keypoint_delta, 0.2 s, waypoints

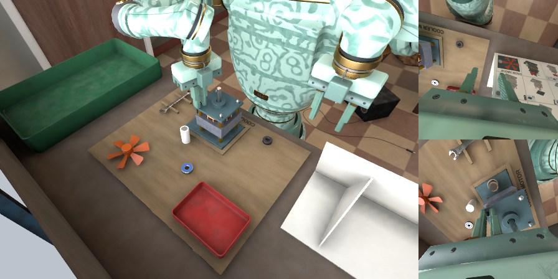R -39 425 493, 0 100 -1, 84 0 54, 9. L 234 365 359, -1 100 -1, 76 0 -65, 46. Base. Camera 1375, -2 76 65, 100 3 0

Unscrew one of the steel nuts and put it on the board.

R500500500523501496477501504 L500500500500501501501501502 B500500500
